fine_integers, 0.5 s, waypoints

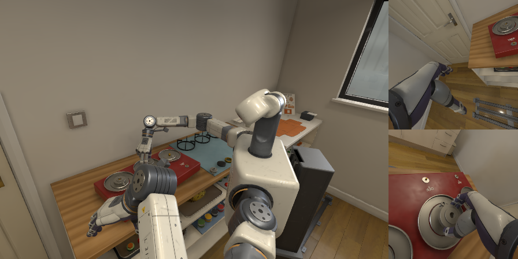R 587 -231 117, 0 0 -100, -11 99 0, 60, tips 15 8 124, 24 84 126, 6 83 125, -10 43 56, -22 42 51. L 400 301 291, 0 0 -100, -100 0 0, 96, tips 15 12 123, 21 -106 124, 4 -106 125, -13 -107 122, -28 -104 102. Base. Camera 163 598 754, 18 -89 -42, -97 -22 6
58711,-23053,11676,-1786,31319,-50,6021,1500,828,12447,2390,8389,12562,603,8308,12545,-1006,4278,5603,-2203,4210,5098,39957,30053,29147,22229,-22191,9,9600,1508,1198,12309,2108,-10566,12423,400,-10620,12530,-1252,-10688,12155,-2813,-10438,10221,0,0,0

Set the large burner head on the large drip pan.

58759,-22946,10529,-1800,31442,-105,4505,1585,3475,12057,2278,7078,12353,654,7011,12259,-1000,4225,5663,-2104,4112,5189,39949,30064,29144,22229,-22191,10,9600,1507,1198,12309,2108,-10566,12423,400,-10620,12530,-1252,-10688,12155,-2813,-10439,10221,0,-1,0
